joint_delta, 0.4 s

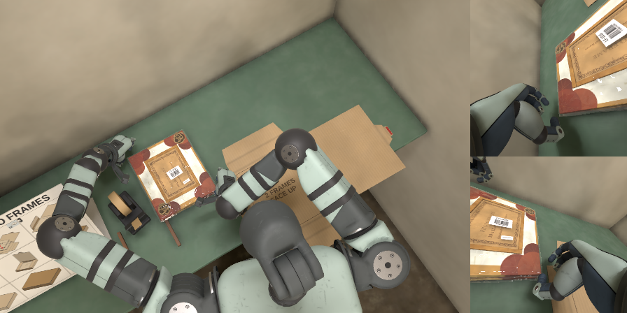R joints 110 -19 61 107 68 27 62, 404 112 815, 7 35 -93, 95 -30 -4, 16, tips 14 19 91, 14 59 92, 5 37 63, -8 34 56. L joints 122 51 24 88 15 -13 -86, 561 365 826, 4 14 -99, -80 59 5, 16, tips 14 -20 91, 14 -60 91, 5 -37 62, -8 -34 56. Torso joints 673. Base. Camera -3 56 2099, 36 -1 -93, -20 -98 -6

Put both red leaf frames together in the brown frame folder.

R473496493486504518494501t500499499i500499500m500500499r500500500 L481499502492487504497501t500500500i500500501m500500500r500500500 T499 B500500500
